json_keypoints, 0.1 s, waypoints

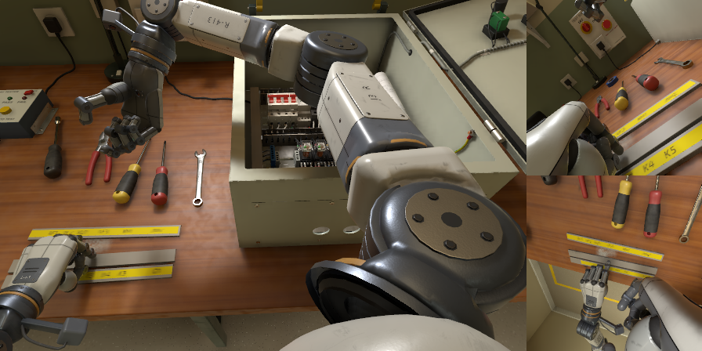R 478 -104 985, -24 97 -1, -1 -1 -100, 28, tips 16 17 107, 16 77 108, 6 44 74, -10 40 66, -21 39 60. L 475 11 764, 29 -30 -91, -64 64 -42, 0, tips 21 -44 80, 17 -50 125, 6 -43 74, -10 -40 67, -22 -39 60. Camera 91 -55 1281, 42 -45 -79, -74 -68 0
{"right": {"points": [505.8, -220.7, 986.1, 477.8, -103.8, 1009.5, 477.4, -104.3, 961.0], "thumb": [16.5, 16.8, 106.6], "index": [16.0, 77.1, 107.6], "middle": [6.2, 43.5, 73.9], "ring": [-9.7, 40.0, 65.8], "little": [-21.4, 39.3, 59.8]}, "left": {"points": [439.5, 46.7, 873.0, 468.3, 17.5, 759.8, 481.2, 4.6, 768.1], "thumb": [20.7, -44.4, 80.5], "index": [16.7, -50.4, 125.3], "middle": [6.2, -43.4, 74.3], "ring": [-10.1, -40.3, 66.6], "little": [-22.2, -38.7, 59.8]}}

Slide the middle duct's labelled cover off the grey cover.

{"right": {"points": [504.9, -219.6, 985.7, 476.8, -102.8, 1008.8, 476.5, -103.3, 960.7], "thumb": [16.4, 16.6, 106.5], "index": [15.7, 76.8, 107.6], "middle": [6.3, 43.7, 74.0], "ring": [-9.8, 40.0, 65.7], "little": [-21.0, 39.1, 59.1]}, "left": {"points": [438.5, 48.5, 879.5, 465.7, 20.3, 765.7, 478.7, 7.4, 773.8], "thumb": [21.1, -43.7, 80.5], "index": [16.9, -48.4, 124.9], "middle": [6.2, -43.4, 74.2], "ring": [-10.0, -40.4, 66.5], "little": [-21.6, -38.8, 60.3]}}
